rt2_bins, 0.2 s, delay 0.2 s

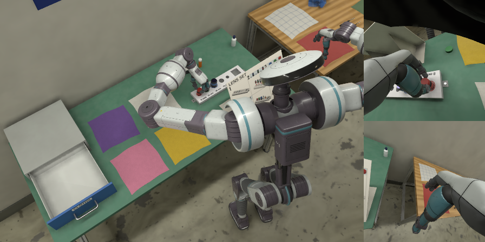R 517 -502 282, 0 0 -100, 99 -15 0, 119, tips 21 -14 152, 30 130 154, 6 130 155. L 603 214 80, 1 0 -100, 76 65 1, 22, tips 22 -35 153, 30 -77 154, 6 -77 154. Base. Camera -620 606 1742, 52 -11 -85, -28 -96 -5

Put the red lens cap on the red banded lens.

0 128 128 128 128 128 128 0 128 128 128 128 128 128 128 128 128 128 128 126 128 128 128 240 128 128 128 128 128 128 128 128 128 128 128 128
